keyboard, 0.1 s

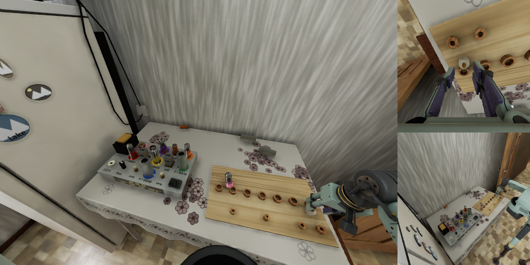R 425 496 207, 12 96 23, -88 0 47, 39. Base. Head 20 38. Camera 565, 0 62 79, 100 0 0

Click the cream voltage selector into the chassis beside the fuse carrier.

> f5
